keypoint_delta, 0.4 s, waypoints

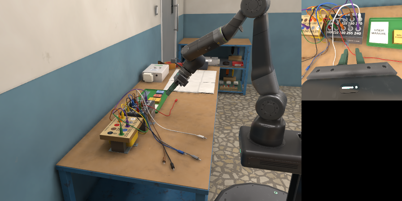R 80 471 1262, -65 76 -7, 5 13 99, 23. Base. Camera 628, -1 38 93, 100 3 0

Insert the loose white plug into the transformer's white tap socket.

R481487463582544487598550484 B500500500
